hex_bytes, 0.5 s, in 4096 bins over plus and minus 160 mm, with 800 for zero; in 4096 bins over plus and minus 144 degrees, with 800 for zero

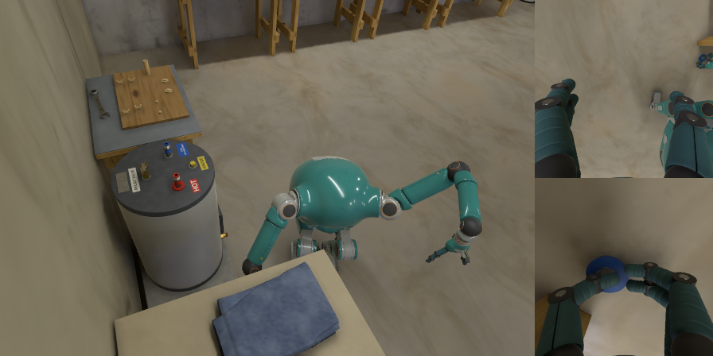R 170 1985 811, 0 100 -1, 40 1 92, 6, tips 0 -14 130, 12 9 131, -12 10 131. L 793 1329 808, 0 100 0, -100 1 -2, 126, tips 0 75 145, 12 -74 147, -12 -74 147. Base. Camera 2001, 2 73 69, 100 -3 0

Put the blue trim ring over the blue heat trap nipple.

80280279D800800800FFF800800800800800800800800800800800800800800800000800800800800800800800800800800800800
